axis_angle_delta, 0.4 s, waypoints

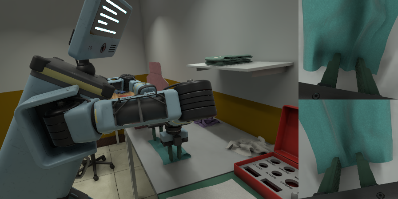R 441 -80 14, -1 1 -100, 100 -2 -1, 27. L 440 139 14, -1 0 -100, -100 0 1, 27. Base. Camera 156 -771 466, 26 94 -24, 95 -29 -10

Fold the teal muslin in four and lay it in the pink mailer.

right position: -0.9 0.0 0.0; rotation: -0.01 -1.00 0.00 1.6; gripper: 3.3
left position: -0.9 0.0 0.0; rotation: -0.02 -1.00 0.02 1.6; gripper: 3.3
